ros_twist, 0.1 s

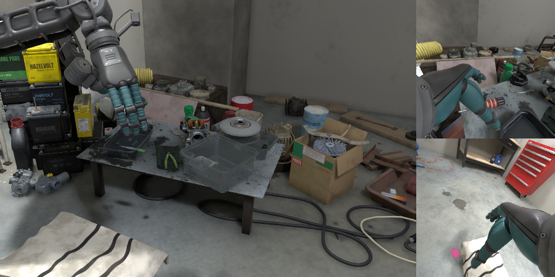R 345 -390 310, 15 4 -99, 34 -94 1, 96, tips 15 -12 123, 21 106 124, 4 106 125, -13 107 122. L 257 191 73, 54 -33 -77, -52 -85 1, 96, tips 15 12 123, 24 -105 124, 6 -106 125, -10 -40 66. Base. Camera 459 -1126 639, 4 89 -46, 100 -4 2

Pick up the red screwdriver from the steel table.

right_twist: {linear: {x: 0.000, y: 0.000, z: 0.000}, angular: {x: 0.00, y: 0.00, z: 0.00}}
right_gripper: {position: 0.096}
right_thumb: {thumb_x: 0.000, thumb_y: 0.000, thumb_z: 0.000}
right_index: {index_x: 0.000, index_y: 0.000, index_z: 0.000}
right_middle: {middle_x: 0.000, middle_y: 0.000, middle_z: 0.000}
right_ring: {ring_x: 0.000, ring_y: 0.000, ring_z: 0.000}
left_twist: {linear: {x: 0.000, y: 0.000, z: 0.000}, angular: {x: 0.00, y: 0.00, z: 0.00}}
left_gripper: {position: 0.096}
left_thumb: {thumb_x: 0.000, thumb_y: 0.000, thumb_z: 0.000}
left_index: {index_x: 0.000, index_y: 0.000, index_z: 0.000}
left_middle: {middle_x: 0.000, middle_y: 0.000, middle_z: 0.000}
left_ring: {ring_x: 0.000, ring_y: 0.000, ring_z: 0.000}
cmd_vel: {linear: {x: 0.000, y: 0.000}, angular: {z: 0.00}}
